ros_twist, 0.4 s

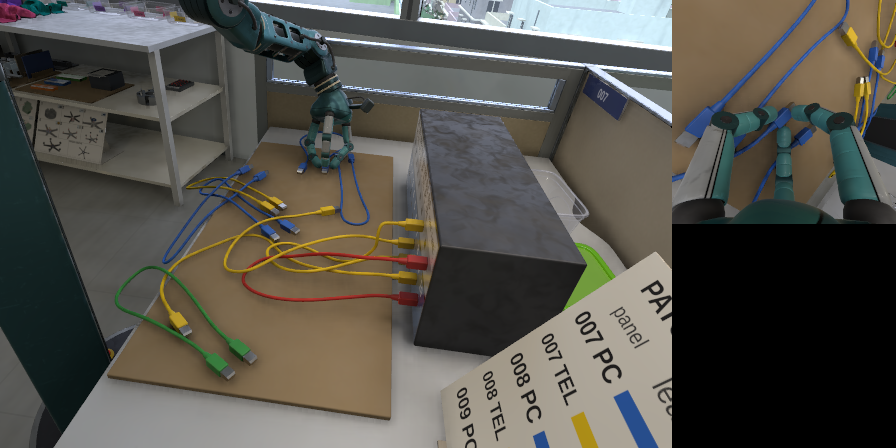R 447 -12 28, -39 -44 -81, -92 27 29, 21, tips 0 -18 151, 17 10 152, -17 10 152. Base. Camera -55 -687 442, 52 64 -57, 81 -59 7

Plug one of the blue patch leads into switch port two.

twist: {linear: {x: 0.000, y: 0.000, z: 0.000}, angular: {x: 0.00, y: 0.00, z: 0.00}}
gripper: {position: 0.013}
thumb: {thumb_x: 0.000, thumb_y: 0.017, thumb_z: -0.003}
index: {index_x: -0.014, index_y: -0.007, index_z: 0.001}
middle: {middle_x: 0.008, middle_y: -0.007, middle_z: -0.001}
cmd_vel: {linear: {x: 0.000, y: 0.000}, angular: {z: 0.000}}
